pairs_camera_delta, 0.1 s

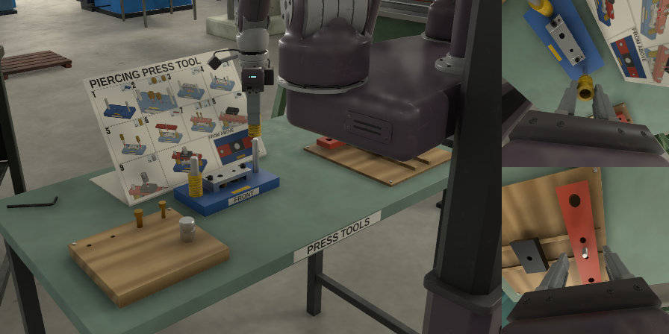R 279 -130 1593, 1 91 42, -62 -32 71, 64. L 8 -117 1342, 2 91 41, 4 -42 91, 31. Base. Camera 594, -2 -91 -42

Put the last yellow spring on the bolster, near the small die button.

L: position x=+1 y=+9 z=+2 grip=-10 | base forward=+0 left=+0 turn_left=+0.0
